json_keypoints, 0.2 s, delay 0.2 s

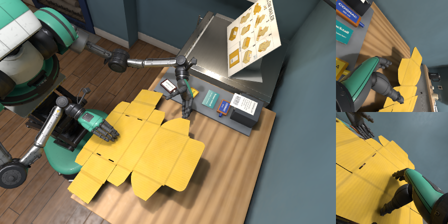R 453 -15 854, 50 -3 -87, 87 -2 50, 96, tips 15 -13 123, 21 106 124, 4 106 126, -13 107 122, -28 104 102. L 688 202 958, -10 -99 -4, -87 7 49, 96, tips 15 12 123, 21 -106 124, 4 -106 125, -13 -107 122, -28 -104 102. Base. Camera 815 -237 1724, -17 45 -87, 88 46 6
{"right": {"points": [392.9, -11.5, 958.0, 402.8, -13.5, 825.1, 503.1, -15.7, 883.2], "thumb": [15.2, -12.7, 122.9], "index": [21.0, 106.0, 124.1], "middle": [3.9, 105.9, 125.7], "ring": [-12.5, 106.8, 121.6], "little": [-28.2, 104.4, 102.2]}, "left": {"points": [700.3, 321.4, 962.7, 637.5, 206.2, 986.2, 738.4, 198.1, 929.5], "thumb": [15.0, 12.3, 123.0], "index": [21.1, -105.7, 124.2], "middle": [3.8, -106.5, 125.3], "ring": [-12.5, -106.9, 121.6], "little": [-28.1, -104.4, 102.2]}, "base": [0.0, 0.0, 0.000]}

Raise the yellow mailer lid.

{"right": {"points": [392.6, -11.9, 956.6, 403.7, -13.8, 823.8, 503.6, -15.4, 882.8], "thumb": [14.9, -12.0, 123.1], "index": [21.1, 105.6, 124.3], "middle": [4.0, 105.7, 125.7], "ring": [-12.6, 106.7, 121.6], "little": [-28.2, 104.3, 102.2]}, "left": {"points": [699.1, 249.5, 961.4, 638.0, 133.7, 986.1, 738.7, 126.4, 928.9], "thumb": [15.0, 12.0, 123.1], "index": [21.1, -105.8, 124.6], "middle": [3.7, -106.1, 125.5]}, "base": [0.0, -0.1, 0.000]}
